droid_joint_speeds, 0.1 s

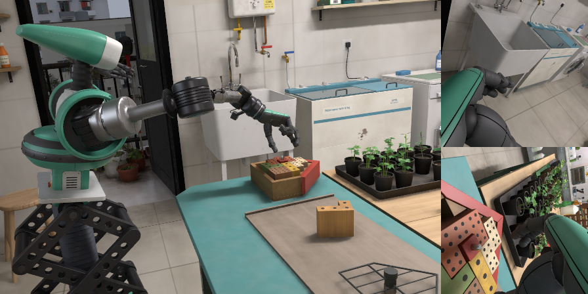R joints 119 40 -113 90 55 -71 43, 661 -247 930, 8 -52 -85, 99 12 2, 74, tips 15 4 125, 24 96 126, 6 91 125, -10 40 66, -21 39 59. L joints 5 50 84 131 78 -102 79, 323 485 1174, 76 -47 -45, -50 -87 7, 96, tips 15 12 123, 21 -106 124, 4 -106 125, -13 -107 122, -28 -104 102. Torso joints 186. Base. Camera -52 -1352 1324, 38 88 -28, 90 -42 -8

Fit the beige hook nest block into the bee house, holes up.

[0.14, 0.82, -0.06, 0.42, -0.16, 0.51, -0.80, 0.32, 0.002, 0.071, 0.002, -0.002, -0.033, 0.004, 0.000, -0.036, 0.000, 0.000, -0.010, -0.014, -0.001, 0.002, -0.012, 0.00, 0.01, 0.00, 0.01, 0.00, 0.00, 0.01, 0.00, 0.000, 0.000, 0.000, 0.000, 0.000, 0.000, 0.000, 0.000, 0.000, 0.000, 0.000, 0.000, 0.000, 0.000, 0.000, -0.001, 0.000, 0.000, 0.00]
